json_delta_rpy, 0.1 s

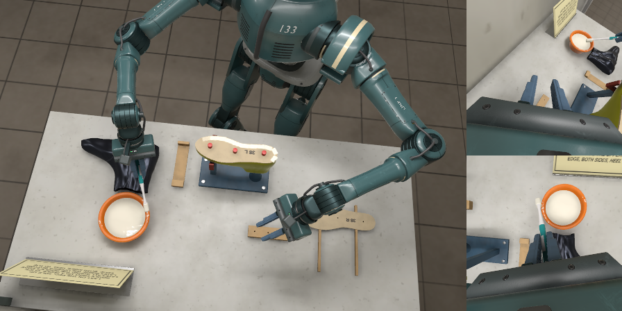R 609 -91 197, 31 27 -91, 73 -68 5, 12. L 551 302 262, 57 -41 -71, -58 -81 1, 28. Base. Camera 797 325 1346, -32 -18 -93, -58 81 4

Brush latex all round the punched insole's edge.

{"right": {"position": {"x": -15.5, "y": 12.4, "z": 12.3}, "rotation": {"roll": 0.5, "pitch": -0.2, "yaw": 3.5}, "grip": 0.00}}
